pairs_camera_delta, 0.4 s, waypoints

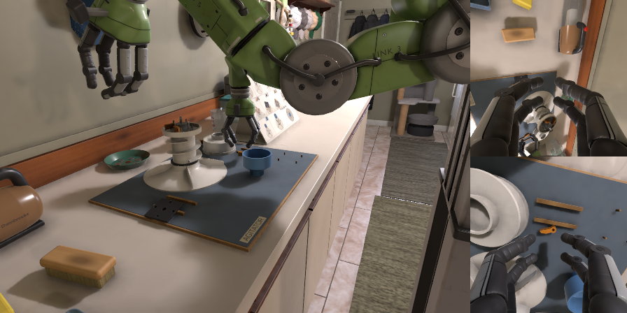R 21 -49 1017, 3 93 36, 96 7 -26, 39, tips 18 -28 147, 18 27 147, -18 28 146, -18 -28 146. L -217 -123 523, -39 76 52, -80 -56 22, 16, tips 19 16 146, 18 -16 146, -18 -16 146, -18 16 146. Base. Camera 1299, -3 -93 -36

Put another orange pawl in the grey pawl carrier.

R: position x=+0 y=+37 z=+14 rotation rx=+0.0 ry=+1.4 rz=+0.5 grip=+1 thumb thumb_x=+0 thumb_y=+0 thumb_z=+0 index index_x=+0 index_y=+0 index_z=+0 middle middle_x=+0 middle_y=+0 middle_z=+0 ring ring_x=+0 ring_y=+0 ring_z=+0 | L: position x=+0 y=+0 z=+0 grip=+1 thumb thumb_x=+0 thumb_y=-1 thumb_z=+0 index index_x=+0 index_y=+0 index_z=+0 middle middle_x=+0 middle_y=+0 middle_z=+0 ring ring_x=+0 ring_y=+0 ring_z=+0 | base forward=+0 left=+0 turn_left=+0.0
